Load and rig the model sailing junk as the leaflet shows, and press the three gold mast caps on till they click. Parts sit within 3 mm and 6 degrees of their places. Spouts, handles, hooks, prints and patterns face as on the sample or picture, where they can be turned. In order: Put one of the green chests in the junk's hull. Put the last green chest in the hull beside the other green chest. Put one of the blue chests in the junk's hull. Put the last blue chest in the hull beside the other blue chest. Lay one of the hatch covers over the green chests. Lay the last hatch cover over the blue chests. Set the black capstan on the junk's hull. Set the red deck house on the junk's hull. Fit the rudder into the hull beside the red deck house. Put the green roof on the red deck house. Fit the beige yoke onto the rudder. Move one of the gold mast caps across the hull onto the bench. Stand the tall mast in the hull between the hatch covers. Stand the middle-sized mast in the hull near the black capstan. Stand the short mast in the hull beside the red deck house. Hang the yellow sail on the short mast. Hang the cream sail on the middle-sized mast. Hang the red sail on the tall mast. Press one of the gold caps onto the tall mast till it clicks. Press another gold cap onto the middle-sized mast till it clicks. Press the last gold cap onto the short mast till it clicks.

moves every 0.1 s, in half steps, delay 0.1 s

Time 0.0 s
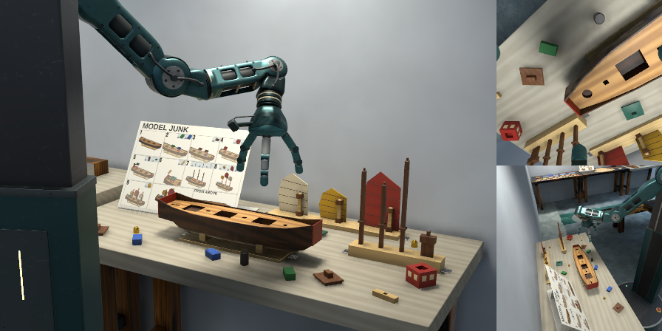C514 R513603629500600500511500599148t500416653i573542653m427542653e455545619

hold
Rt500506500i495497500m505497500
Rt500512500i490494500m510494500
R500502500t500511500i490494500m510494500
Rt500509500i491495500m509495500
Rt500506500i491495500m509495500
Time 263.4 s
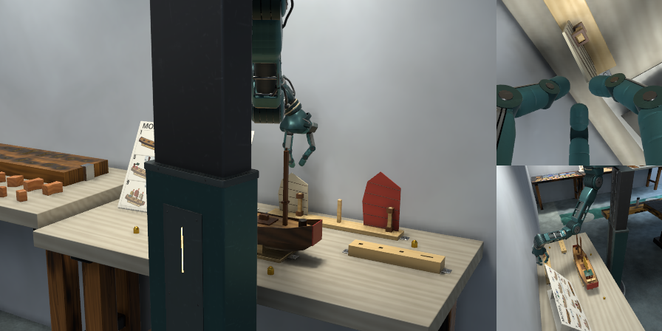C514 R536621732500600500400500498022t500481653i517510653m483510653e513569666

R500500500
hold
R500502500
R499516498499502498500
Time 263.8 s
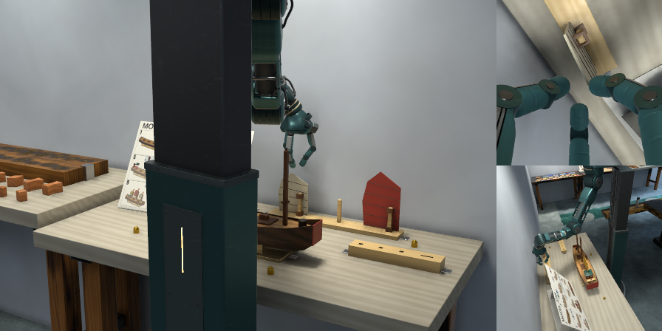C514 R536621732500600500400500498022t500481653i517510653m483510653e513569665

R498534496
R498554496501500497500
R499566498501500497500
R499564498
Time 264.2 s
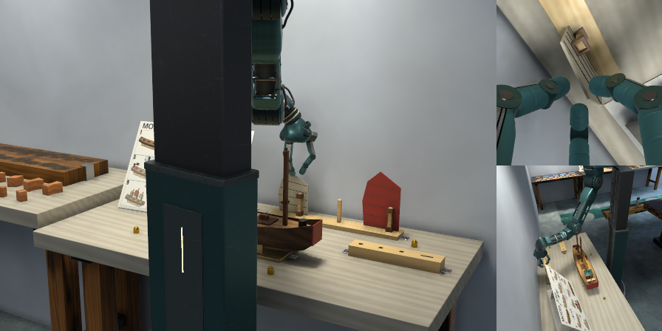C514 R536630731501600500400501499022t500481653i517510653m483510653e513570665

R500550500
R500536500
R500524500
R500512500
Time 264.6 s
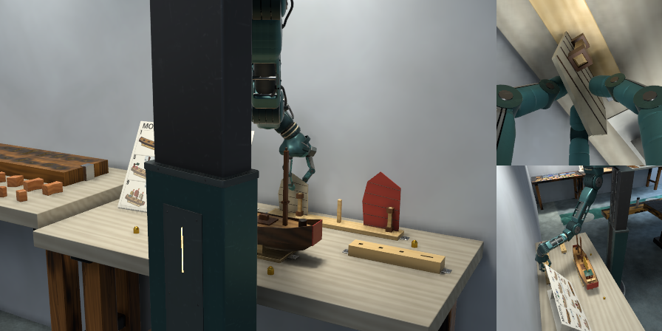C514 R536639731502600500400502499022t500481653i517510653m483510653e513569666

hold
hold
Rt500503500i497498500m502499500
Rt500506500i495497500m504497500
Ri495497500
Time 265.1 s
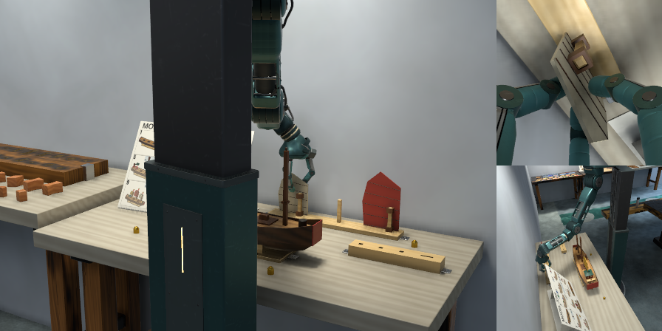C514 R536640731502600500400502499020t500482653i516509653m484509653e513569666

Rt500506500i494497500m505497500
Rt500506500i494497500m505497500
Rt500506500i494497500m505497500
Rt500501500i498499499m505497500
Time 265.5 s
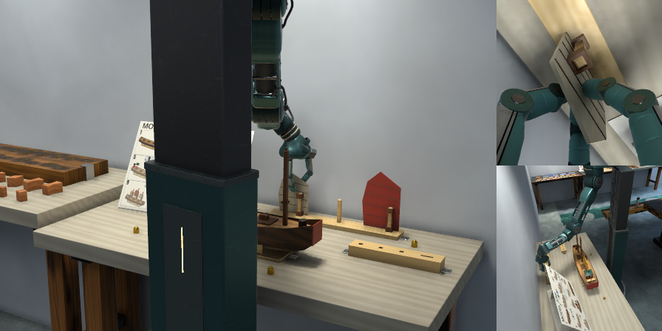C514 R536640731502600500400502499007t500490653i510506654m490506653e513569666

Rt500500499m505497499
Rt500504498i495497497m502499498
Rt500509496i488493494m508496495
Rt500513494i482490490m513493491
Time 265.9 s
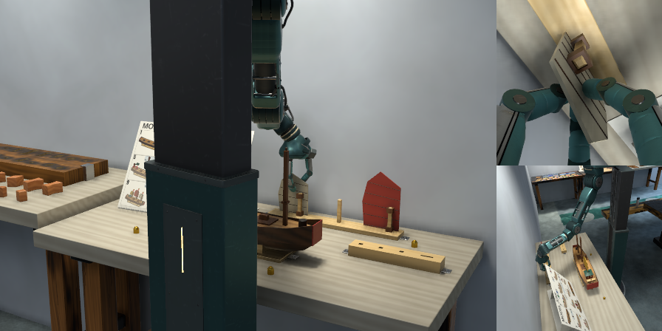C514 R536640731502600500400502499004t500491653i510506654m492505653e513569666

Rt500514492i479488487m516491489
hold
Rt500513493
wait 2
R500486500
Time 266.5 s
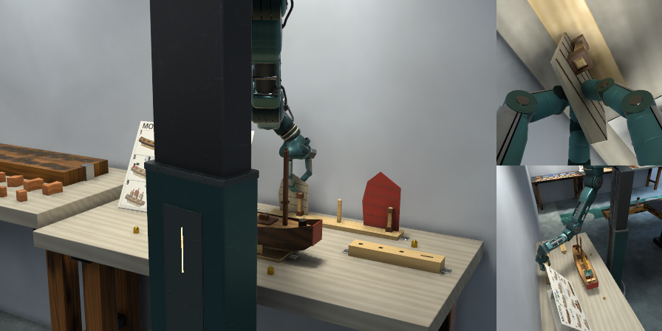C514 R536640731502600500400502499000t500493652i509505653m494504651e513569666

R500470500
R500456500
R500446500
R500430500
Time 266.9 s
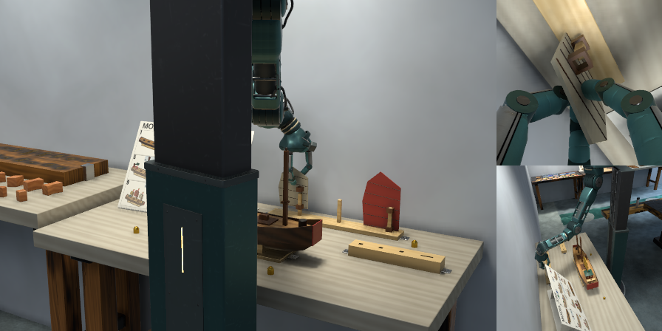C514 R536634731502600501400502499000t500493652i509505653m494504651e513570665

R504416498
R520408491503500497500
R539406480506500495500
R551408473506500495500
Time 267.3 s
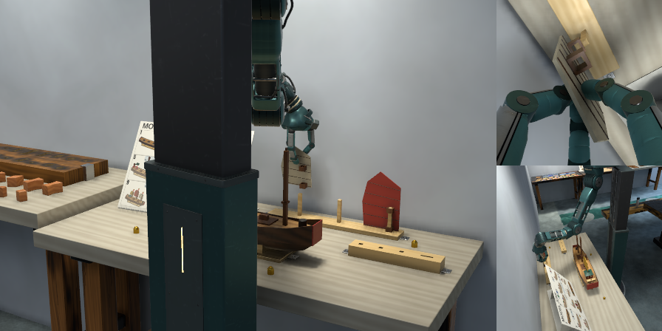C514 R538616730503600502400503499000t500493652i509505653m494504651e513570664

R559408469508500494500
R559410469508500494500
R559410469508500494500
R557410470508500494500
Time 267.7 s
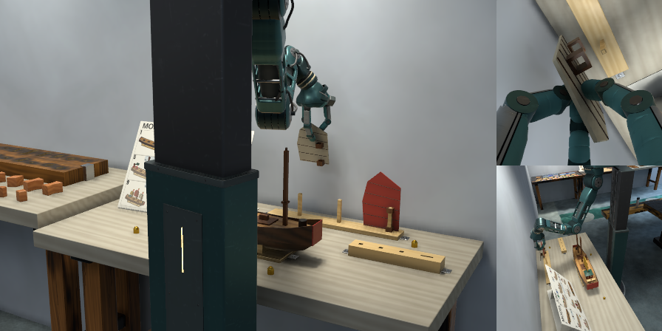C514 R550597724507599509400507499000t500493652i509505653m494504651e517572661

R557412470510500493500m514492491
R559412469510500493500
R559414469508500494500
R559416471506500495500
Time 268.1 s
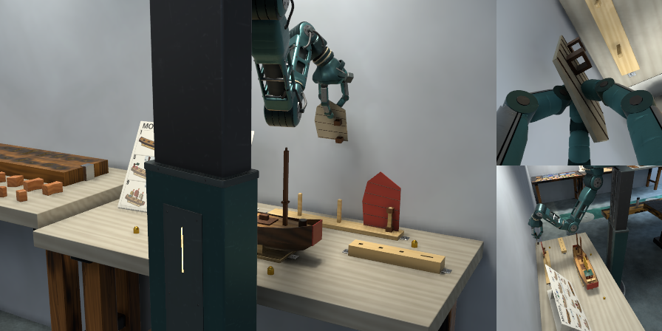C514 R562578718511598516401511500000t500493652i509505653m494504651e523570662

R556424473506500495500
R545442478
R532464483501500497500
R516484491
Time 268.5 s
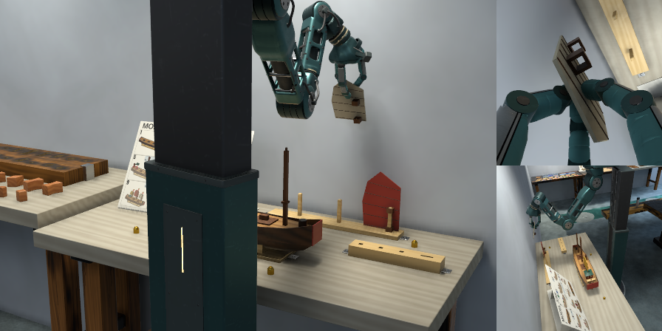C514 R573564712514597520401514500000t500493652i509505653m494504651e531565666

R505494498
hold
hold
B499500500
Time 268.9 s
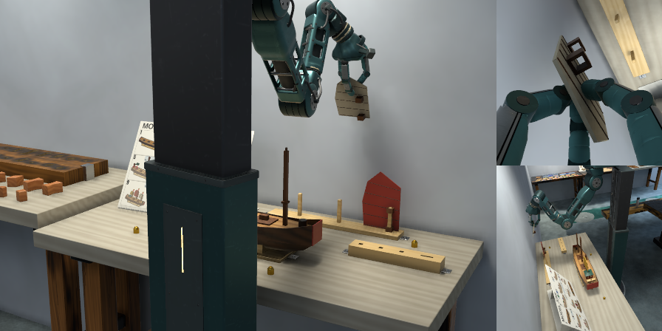C514 R574563712514597520401515500000t500493652i509505653m494504651e533564667

B495500500
B486500500
B475500500
B465500501
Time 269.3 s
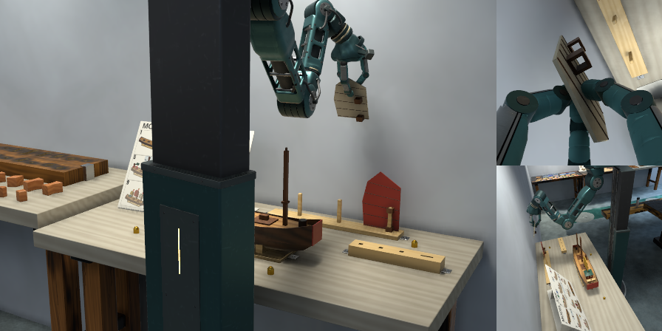C514 R573564710514597519401514500000t500493652i509505653m494504651e531564665

Ri479488486m514493491 B456500501
B448500501
Rm514493491 B441500501
Rm514493491 B436500501
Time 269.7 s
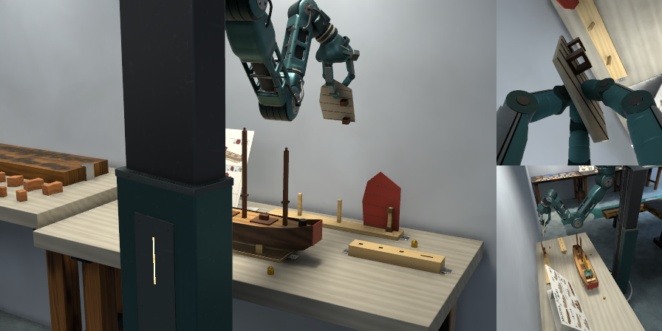C514 R560563695514597520401515500000t500493652i509505653m494504651e520564652

Rm514493491 B432500501
Rm514493491 B429500501
Rm514493491 B428500501
Rm514493491 B429500501
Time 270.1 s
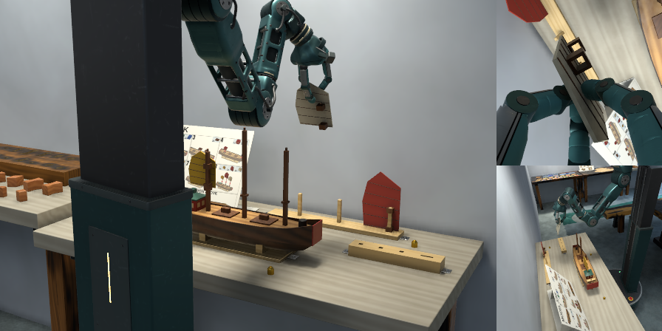C514 R541563673514597520401515500000t500493652i509505653m494504651e502564630

Rm514494492 B432500501
Rm514494492 B436500501
Rm514494492 B440500501
Rm514494491 B446500501
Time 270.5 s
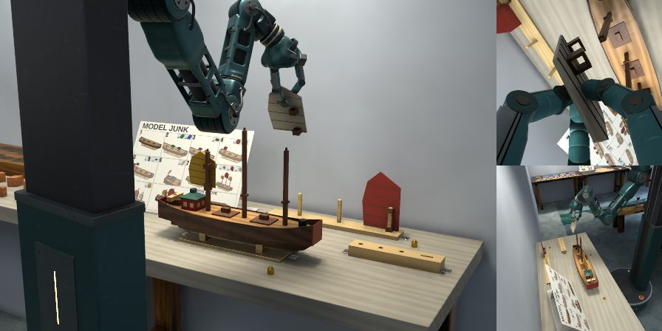C514 R523563651514597520401515500000t500493652i509505653m494504652e484564608

Rm514494491 B454500500
Rm514494491 B464500500
Rm514494492 B473500500
Rm514494492 B484500501
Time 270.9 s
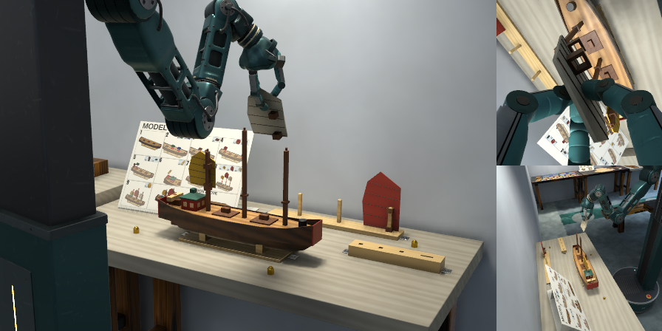C514 R511563637515597520401515499000t500493652i509505653m494504651e471564593

Rm514494492
Rm514494492
Rm514494492
Rm514494492
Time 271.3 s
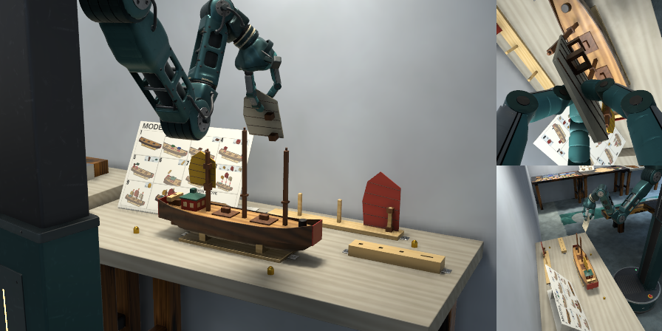C514 R509563636514597520401515499000t500493652i509505653m494504652e468564590

Rm514494492
Rm514494492
Rm514494492
Rm514494492
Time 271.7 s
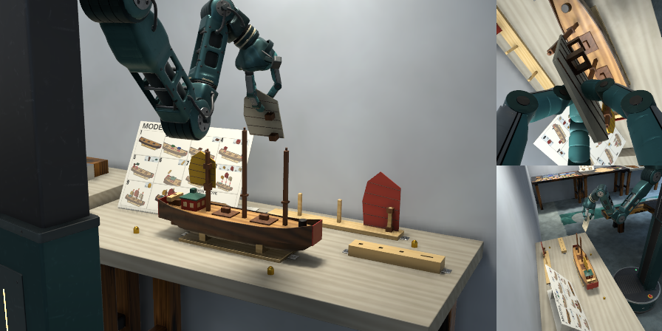C514 R509563635514597520401515499000t500493652i509505653m494504652e468564590

Rm514494492
Rm514494492
Rm514494491
R507500510498500501500m514494491
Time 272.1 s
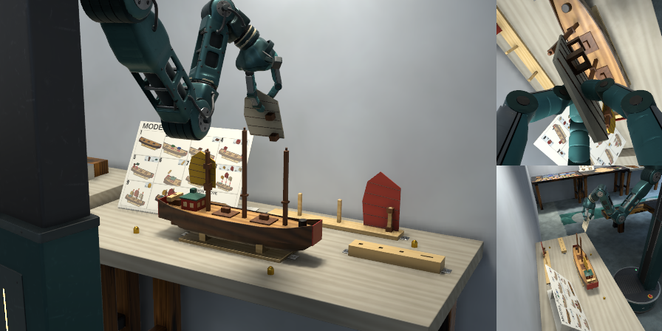C514 R510563636514597520401515499000t500493652i509505653m494504652e468564590

R521502528493500505500m514494491
R537504549489500509500m514494492
R551508567483500512500m514494492
R554510574481500513500m514494492
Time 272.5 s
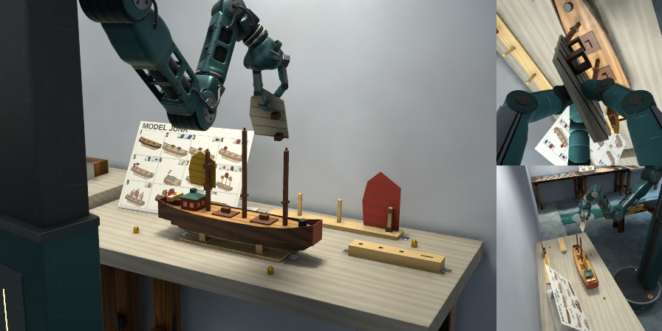C514 R514564642510599514401510499000t500493652i509505653m494504652e471560594

R554508573481502513500m514494491
R544508560485502511500m514494491
R533510546490500507500m514495491
R521510528497500503500i478488486m514495492
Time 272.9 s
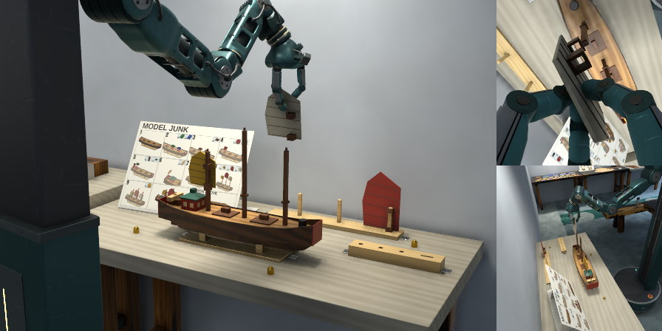C514 R524566656501600501400501499000t500493652i509505653m494504652e479543604

Rm514495492
Rt501512493m514495492
Rt501512493m514495492
Rt501512493i478488485m514495492
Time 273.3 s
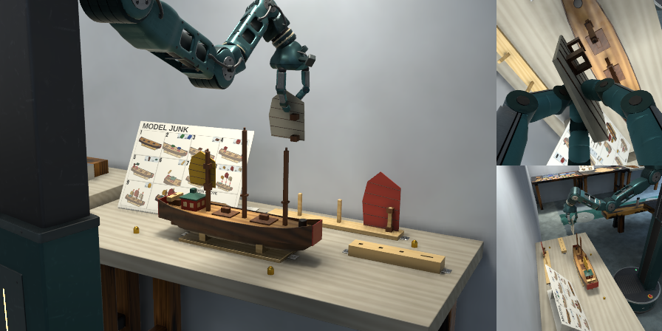C514 R526567658500600500400500499000t500493652i509505654m494504652e481539606

R495502498498500501500t501512493m514495492
R489506494495498502500t501512493m514495492
R483508492493498503500t501512493m514495492
R482506493493498503500t501512493m514495492
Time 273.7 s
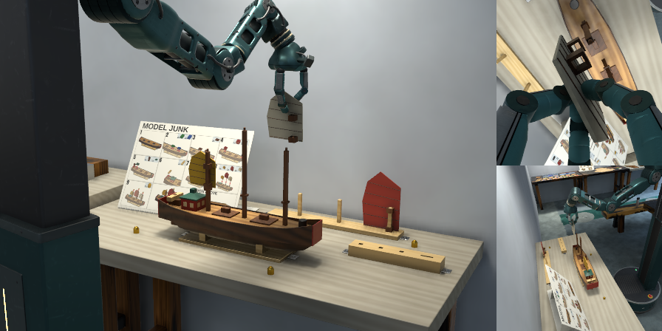C514 R525568657499600498400499498000t500493652i509505654m494504652e480539606

R484506494495500502500t501512493m514495492
R486508493495500502500t501512493m514495492
R491510495t501512493m514495492
R497510499t501512493m514495492
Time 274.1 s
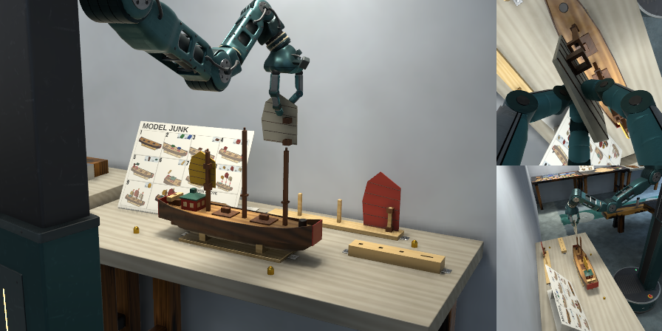C514 R522569656497600494400497498000t500493652i509505654m494504652e479540606

R500510500t501512493m514495492
R500510500t501512493m514495492
R500508500t501512493m514495492
Rt501512493m514495492
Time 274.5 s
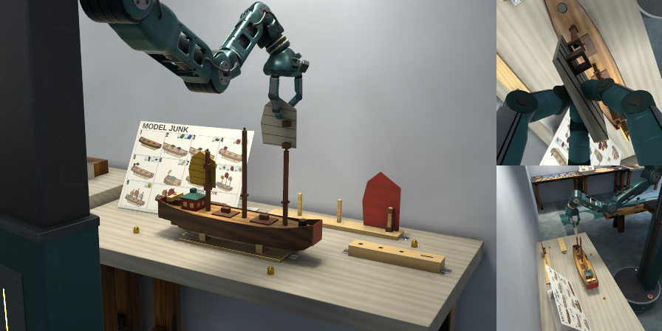C514 R521572656497600494400497497000t500493652i509505654m494504652e479541606

Rt501512493m514495492
Rt501512493m514495492
Rt501512493m514495492
R500502500t501512493m514495492
R501506497499500503500t501512493i478488485m514495492
R501512497t501512493m514495492
R502514499t501512493m514495492
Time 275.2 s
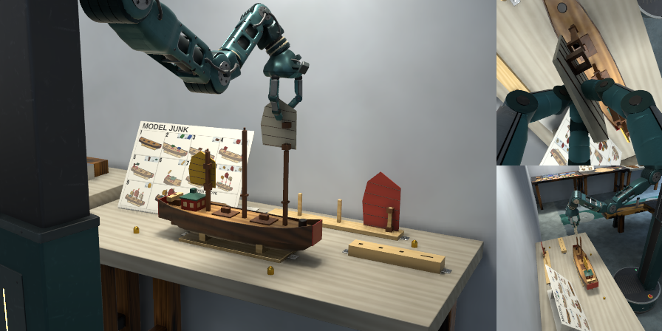C514 R521572656497600493400496497000t500493652i509505654m494504652e479541605

R500524500t501512493m514495492
R500534500t501512493m514496492
R500544500t501512493m514496492
R500546500t501512493m514496492
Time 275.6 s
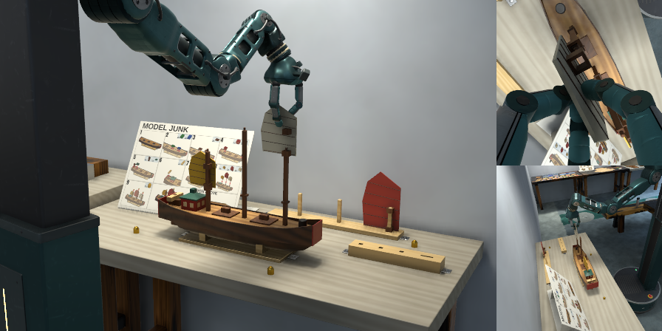C514 R522577656496600493400496497000t500493652i509505654m494504652e479543604

R500538500t501512493m514496492
R500526500t501512493m514496492
R500514500t501512493m514496492
Rt501512493i478488484m514496492
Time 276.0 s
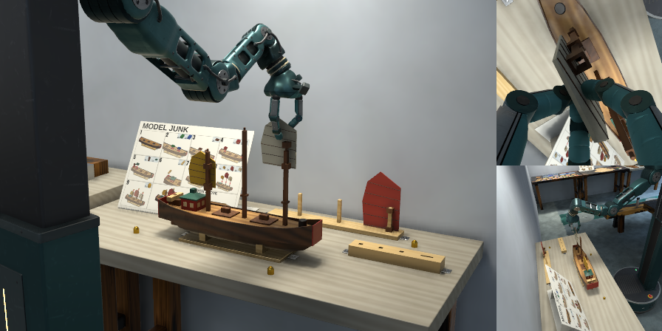C514 R522585656496600493400496498000t500493652i509505654m494504652e478546603

R500500500t501512493i478488484m514496492
Rt501512494i478488485m514496493
Rt501512494i478488485m514496493
R498502501t501512494i478488485m514496493
R497504499502500499500t501512493i478488485m514496492
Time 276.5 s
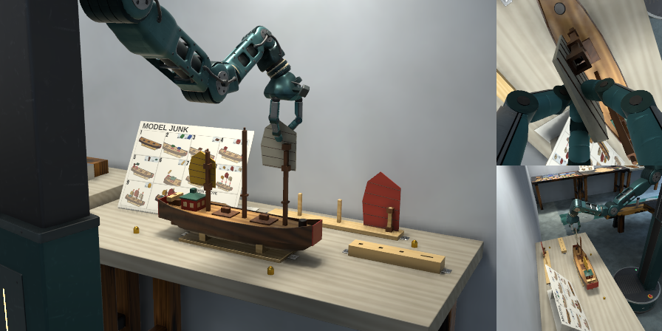C514 R522586656496600493400496498000t500493652i509505653m493504652e478546603

R497508499t501512493i478488485m514496492
R500512500t501512493i478488485m514496492
R500518500t501512493m514496492
R500528500t501512493m514496492
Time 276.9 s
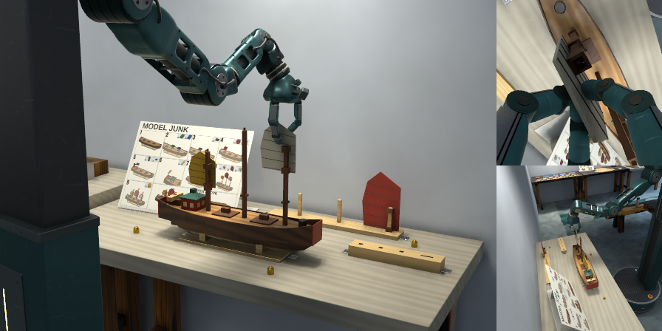C514 R521588656496600494400496497000t500493652i509505653m493504652e477547602

R500536500t501512493m514496492
R500542500t501512493m514496492
R500546500t501512493i477488484m514496492
R500548500t501512493m514496492
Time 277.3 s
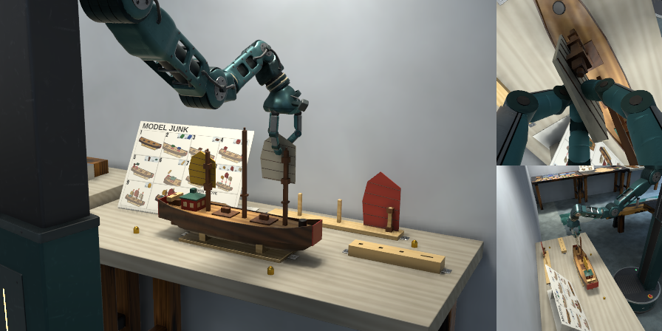C514 R521596656496600494400496498000t500493652i509505653m494504652e477549601

R500544500t501512493m514496492
R502538499t501512493m514496492
R502528499t501512493m514496492
R500518500t501512493m514496492
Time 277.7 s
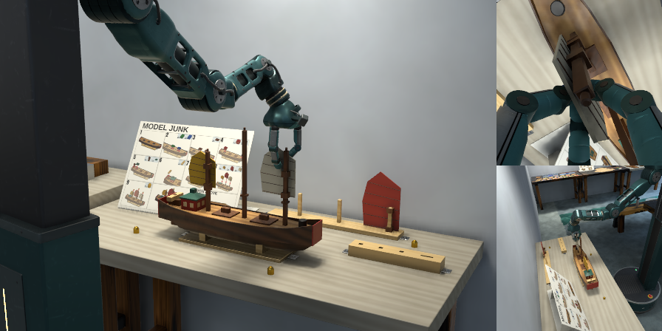C514 R522605656496600494400496497000t500493652i509505653m494504652e476551600

R500510500t501512493m514496492
Rt501512493m514496492
Rt501512493m514496492
Rt501512493m514496492
R500502500t501511494i478488486m513496493
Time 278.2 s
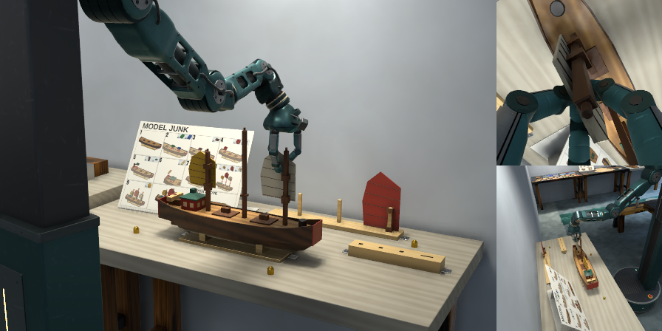C514 R522606656496600494400496497000t500493652i509505653m494504652e476551600

Rt500506497i489494494m507498497
Rt500499500i499500500m500500501
Ri501500500m499500500
Rt500498500i501501500m499501500
Ri501501499m498501499
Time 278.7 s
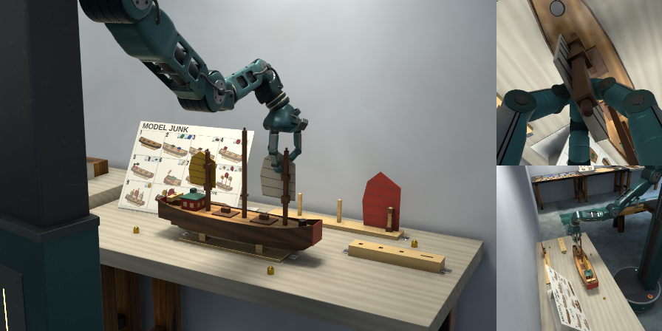C514 R521606656496600494400496497004t500492652i511506654m492504652e476551600

Rt500497500i502501499m497502500
Rt500491500i506503499m492505500
Ri505503499
Ri503502499m495503500
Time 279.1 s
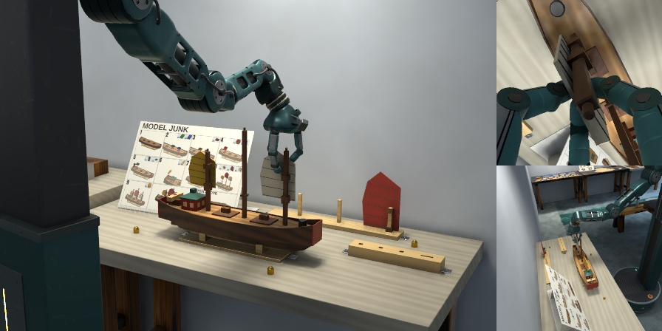C514 R522607656496600494400496498014t500486652i514508653m488507652e476551600

hold
Ri499500500
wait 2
R500486500t500498500i501501500m499501500
R500472500
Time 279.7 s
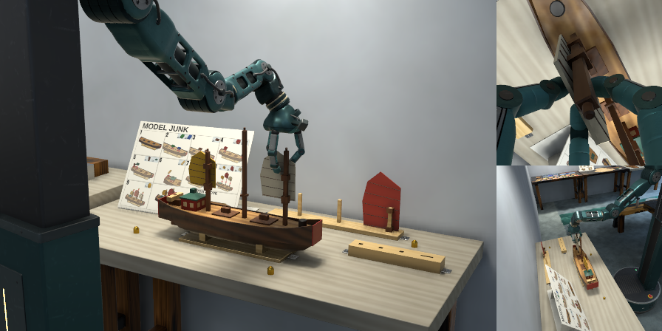C514 R522606656496600494400496497020t500482652i516509653m484509652e476551600

R500458500
R500450500
R500438500
R502430495i499499500
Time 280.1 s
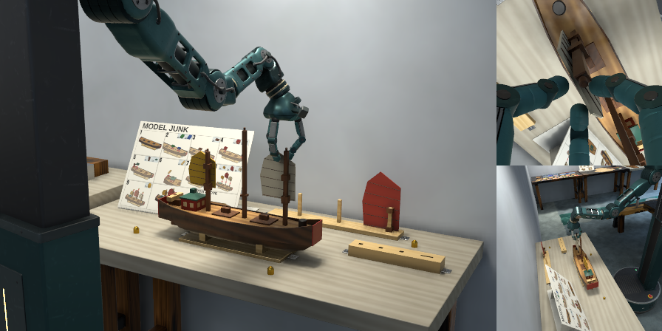C514 R522597656496600494400496497023t500480652i517510653m483510652e476550600

R517432475500500500500t500501500i499500500
R536444452502500499500
R549466433504500498500
R556486423
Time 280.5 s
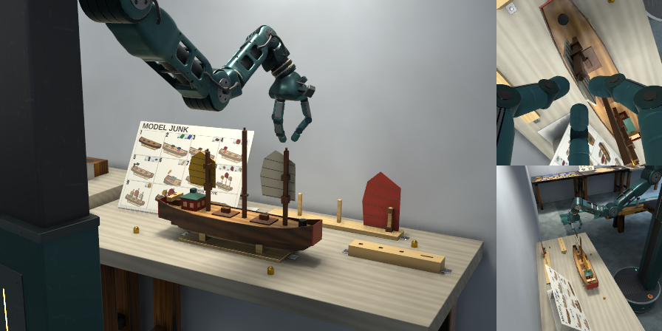C514 R526584649497600495400497497022t500481652i516509653m483510652e479550599

R559508420504500498500
R555528426
R545554439503500497500
R533572455
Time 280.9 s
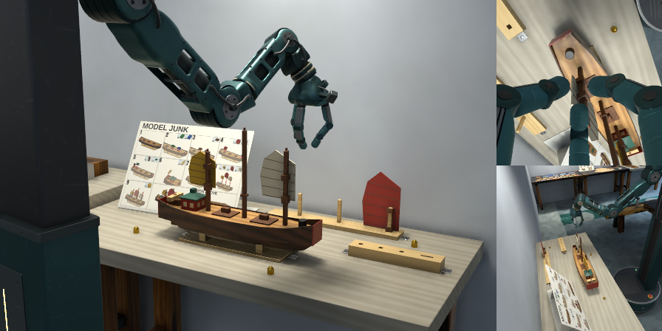C514 R538587634498600498400498497022t500481652i516509653m483510652e484557589

R520582471503502497500
R511580484
R505564491
R501542497
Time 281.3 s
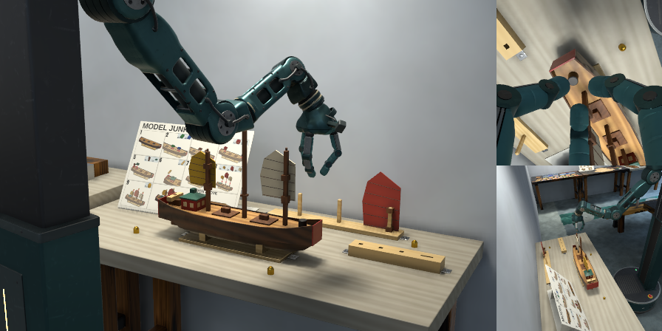C514 R542604628500600500400500498022t500481652i516509653m483510652e483564581

R500520500
hold
R500500500
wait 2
B506500500
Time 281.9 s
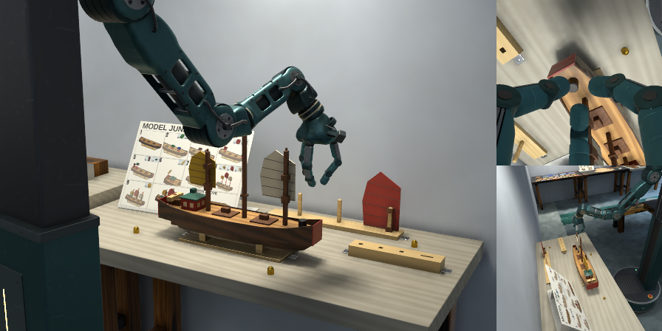C514 R542607628500600500400500498022t500481652i516509653m483510652e482565580

B515500500
B527500500
R505506507 B537500500
B547500501
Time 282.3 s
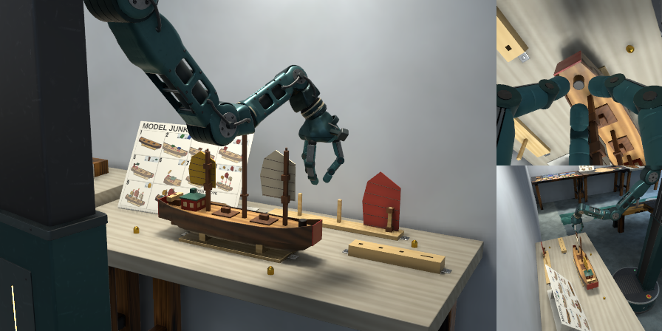C514 R545607631500600500400500498022t500481652i516509653m483510652e485565584

B555500501
B562500501
B567500501
B569500501
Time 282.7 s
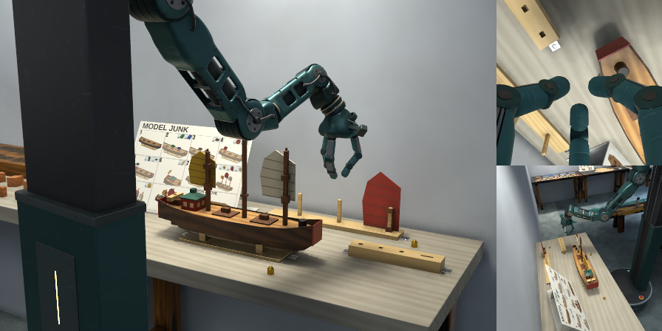C514 R559607649500600500400500498022t500481652i516509653m483510652e499565601

B570500501
B570500501
B567500501
B562500500
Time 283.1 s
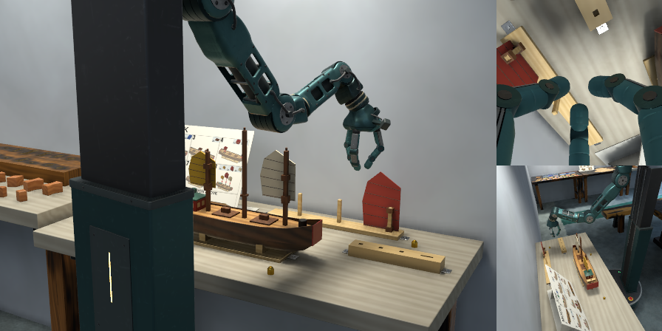C514 R577608672500600500400500498022t500481652i516509653m483510652e517565624

B554500500
B547500500
R496496495502500499500 B538500501
B527500501
